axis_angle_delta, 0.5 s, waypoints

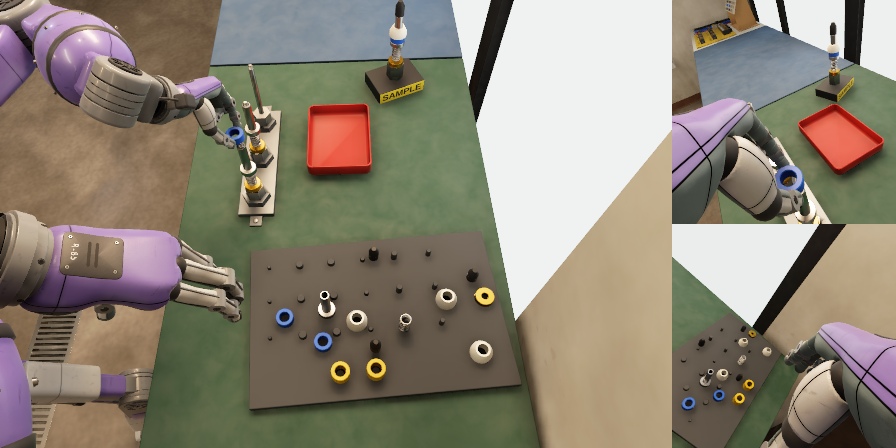R 418 -46 381, 0 0 -100, 100 0 0, 96, tips 15 -12 123, 21 106 124, 4 106 125, -13 107 122. L 465 317 201, 32 -12 -94, -34 -94 0, 14, tips 15 -27 124, 15 -66 126, 6 -45 64, -10 -42 57. Base. Camera 559 -249 806, 6 51 -86, 98 -18 -4

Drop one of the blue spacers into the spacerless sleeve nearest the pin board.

right position: 0.0 0.0 0.0
left position: 0.4 -0.1 -2.1; rotation: 0.16 -0.97 -0.20 0.1; gripper: 0.0; thumb: 0.0 -0.8 -0.2; index: 0.1 0.8 -0.2; middle: 0.0 0.0 0.0; ring: 0.0 0.1 0.1
base: 0.0 0.0 0.0
